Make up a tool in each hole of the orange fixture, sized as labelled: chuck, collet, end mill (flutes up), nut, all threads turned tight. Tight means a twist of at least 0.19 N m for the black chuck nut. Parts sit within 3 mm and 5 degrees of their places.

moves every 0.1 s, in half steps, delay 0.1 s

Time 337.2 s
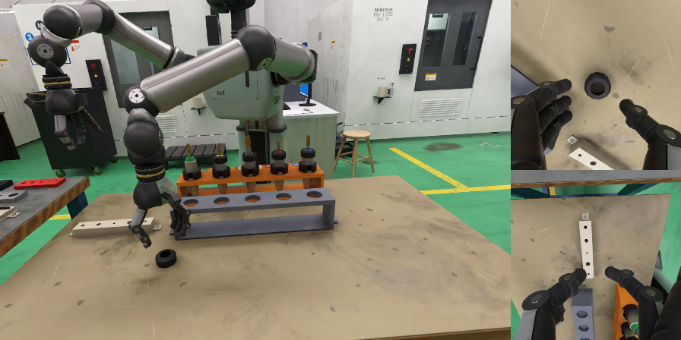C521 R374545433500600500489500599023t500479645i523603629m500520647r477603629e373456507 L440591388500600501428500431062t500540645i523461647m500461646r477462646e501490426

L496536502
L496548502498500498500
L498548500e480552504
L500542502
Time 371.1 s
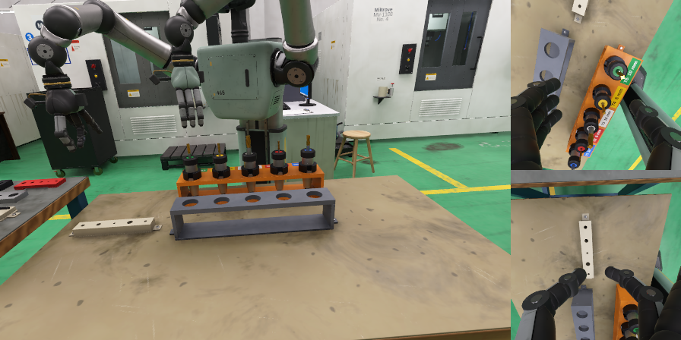C521 R374546432500600500489500599023t500479645i523603629m500520647r477603629e373456506 L451534454500600499466501594091t500554645i523448647m500445647r477447646e525430458

L512492483
hold
hold
hold
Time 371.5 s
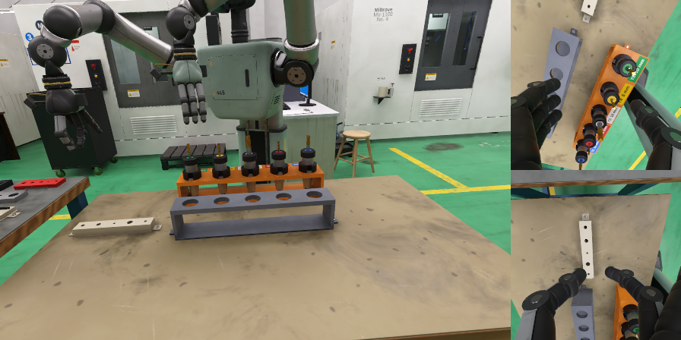C521 R374546432500600500489500599023t500479645i523603629m500520647r477603629e373456506 L454532449500600500466501594090t500554645i523448647m500447647r477447646e528429458

hold
hold
L502498502
hold
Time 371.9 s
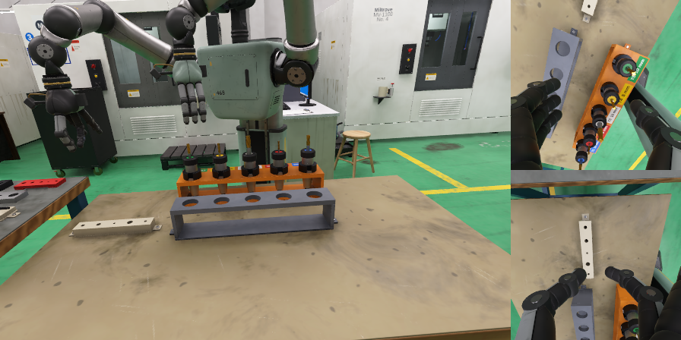C521 R374545433500600500489500599023t500479645i523603629m500520647r477603629e373456506 L453532449500600499466501594090t500554645i523448647m500447647r477447646e528429458

hold
hold
hold
hold
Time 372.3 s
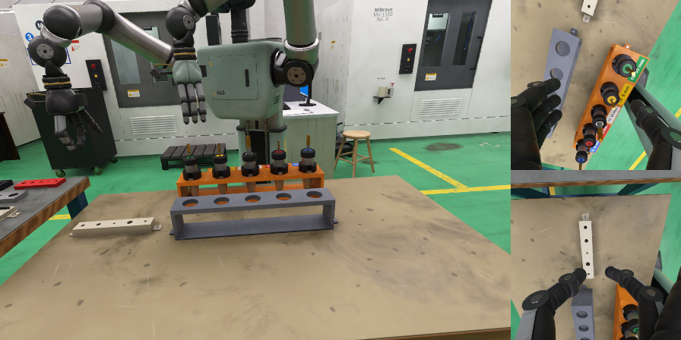C521 R374545433500600500489500599023t500479645i523603629m500520647r477603629e373456506 L453532449500600499466501594090t500554645i523448647m500447647r477447646e528429458

done
